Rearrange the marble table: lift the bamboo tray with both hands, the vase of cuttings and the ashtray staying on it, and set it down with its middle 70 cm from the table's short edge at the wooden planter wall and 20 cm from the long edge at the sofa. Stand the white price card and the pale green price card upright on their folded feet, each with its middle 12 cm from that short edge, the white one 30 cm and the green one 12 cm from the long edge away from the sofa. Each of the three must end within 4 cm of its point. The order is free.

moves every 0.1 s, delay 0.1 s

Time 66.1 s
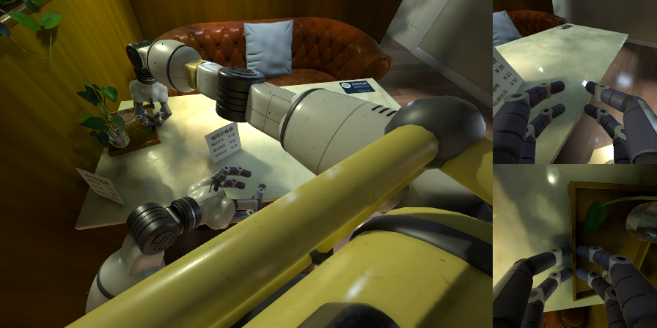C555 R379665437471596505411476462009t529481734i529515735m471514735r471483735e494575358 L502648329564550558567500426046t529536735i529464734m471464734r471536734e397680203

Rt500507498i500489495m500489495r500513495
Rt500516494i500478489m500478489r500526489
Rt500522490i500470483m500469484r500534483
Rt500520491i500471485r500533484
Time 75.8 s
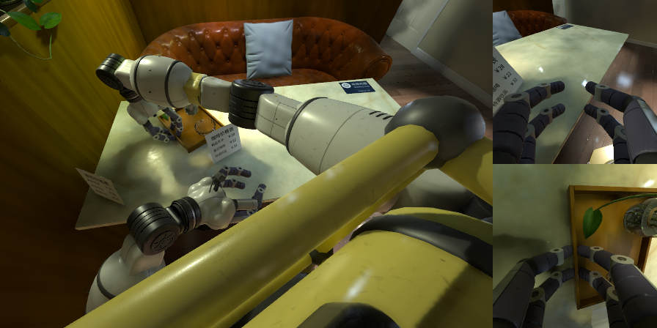C555 R407666414520597516575475561009t529482735i529517735m471520736r471485734e502586362 L503649329564550558567500426046t529536735i529464734m471464734r471536734e397680203

Ri500506500m500504499r500492501
hold
Ri500501500
Rt501500500
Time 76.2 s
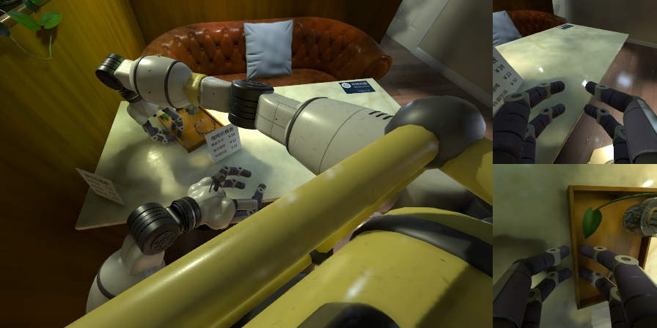C555 R407665414520597516575475561021t529477735i529523734m471524734r471477734e502586362 L503649329564550558567500426046t529536735i529464734m471464734r471536734e397680203

Rm500499500
hold
hold
hold
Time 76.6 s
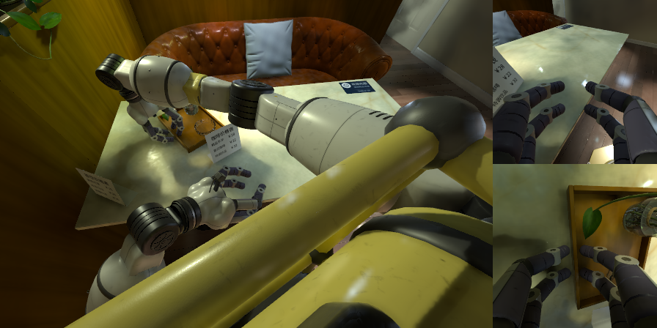C555 R407665414520597516575474561021t530477735i529523734m471523734r471477734e502586362 L502649329564550558567500426046t529536735i529464734m471464734r471536734e397680203

hold
R501500501t499500500
hold
hold
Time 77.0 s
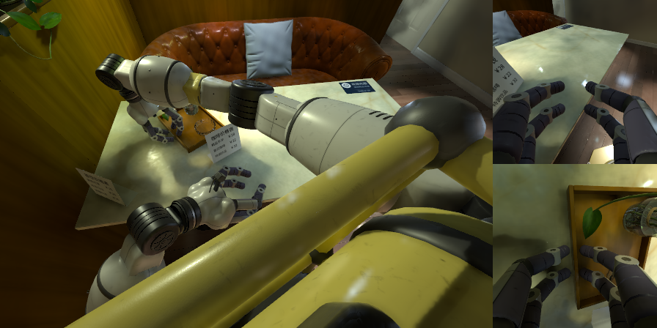C555 R407665414520597516575474561021t530477735i529523734m471523734r471477734e502586362 L503649329564550558567500426046t529536735i529464734m471464734r471536734e397680203

hold
R497488494501500500500t500499500i500501500m500501500r500499500
R496476488502499501500
R501468483504497504500r500499500e523496520
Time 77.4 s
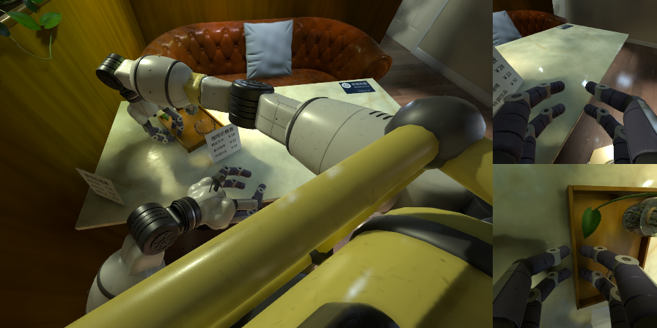C555 R407663413520597517575474561022t529476735i529524734m471523734r471477734e503585363 L503649328564550558567500426046t529536735i529464734m471464734r471536734e397680203

R510470482505496505500
R519472481505495506500
R522473480505495507500
R525471479505494507500
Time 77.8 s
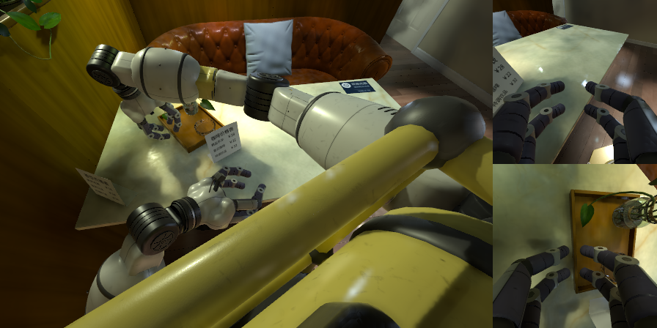C555 R411650405510596527573475563023t529476735i529524734m471524734r471476734e522588375 L503649328564550558567500426046t529536735i529464734m471464734r471536734e397680203

R530471479506493508500e547504522
R534470478506493508500e551502521 L500500501
R541468479507493509500e557502520 L493494506498497503500
R546466482507492510500e563500519 L485487514496492507500
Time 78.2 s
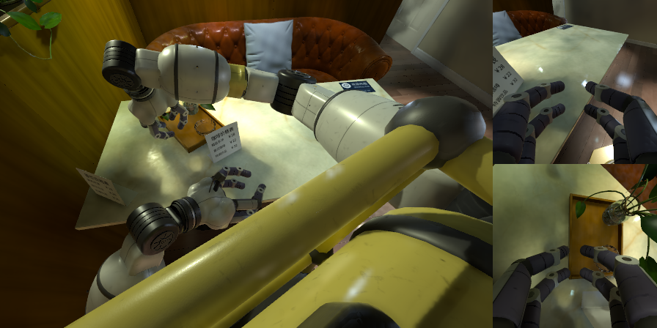C555 R422637397492592540570477568023t529476735i529524734m471524734r471476735e544590384 L502649329564550558567500426046t529536735i529464734m471464734r471536734e397679204

R551467488506492511500 L474479523493488509500
R557468495505492511500 L466474529489486510500
R558474506502494511500 L459471533485487508500
R558481517500496510500e588502502 L456471535482490504500
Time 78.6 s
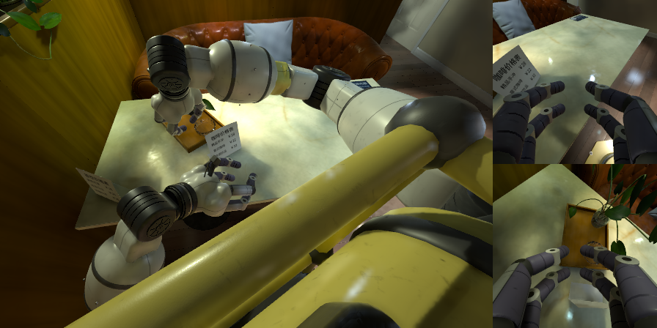C555 R442623393471583548565480573023t529476735i529524734m471524734r471476735e576591390 L490640338549563560578500437046t529536735i529464734m471464734r471536734e400672227

R556488528498498509500e587499496 L454473535481497499500
R554493536497500508500e584500490 L450474536482503493500
R550499543496500507500e579500485 L448477536487508490500e465463534
R547504548496501507500e575499481 L447480536493511490500e438458521
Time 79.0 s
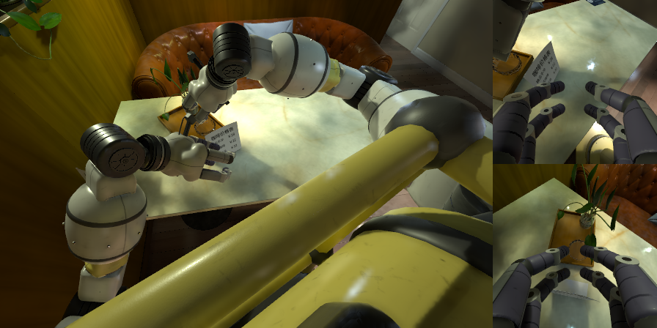C555 R463618404459579546565491575023t529476735i529524734m471524734r471476735e610592386 L471630351553573543577480440046t529536735i529464734m471464734r471536734e394658247

R542507551498501507500e568498479 L449482535500511492500e440462511
R537511552500500507500e560498478 L454484533505510494500
R534514554502499508500 L463489530507508495500
R529516555503499508500 L473495527508506497500
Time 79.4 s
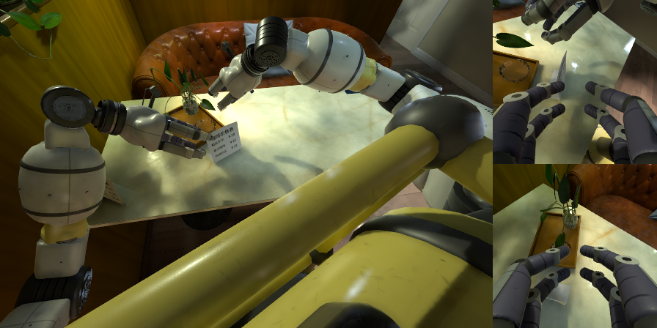C555 R479621425452576543566499575023t529476735i529524734m471524734r471476735e635591378 L452623364567567532563471428046t529536735i529464734m471464734r471536734e377645252

R524517551505499508500 L488503523507504499500
R519517545506498507500 L503511520505502500500
R513515535506498506500 L514516515503500500500
R508512526506498505500 L516515510
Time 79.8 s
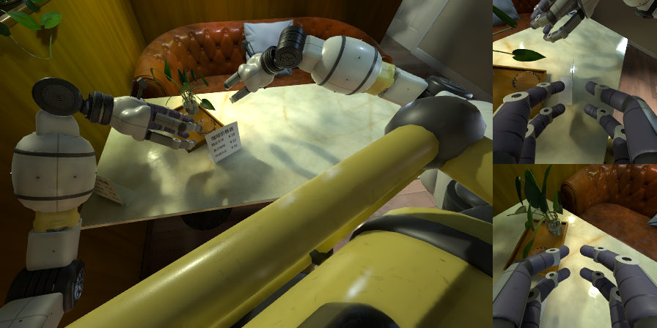C555 R487627443444570545563501577023t529476735i529524734m471524734r471476735e645592372 L448624373571563531557475422046t529536735i529464734m471464734r471536734e377643254

R504508515505499503500 L510510505
R503504508 L506506502
hold
L500500499
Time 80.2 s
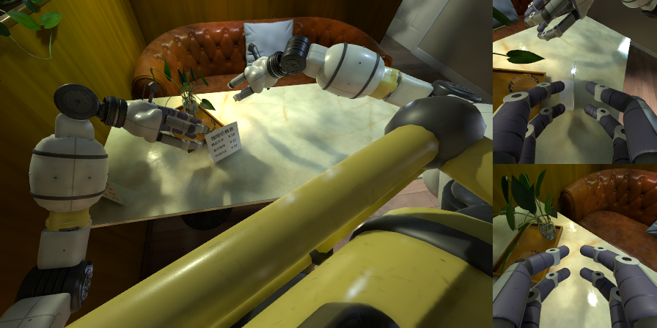C555 R489630451440565547561500579023t529476735i529524734m471524734r471476734e649593369 L453628376571562533558476422046t529536735i529464734m471464734r471536734e380645253

R499500499
hold
hold
R499500500
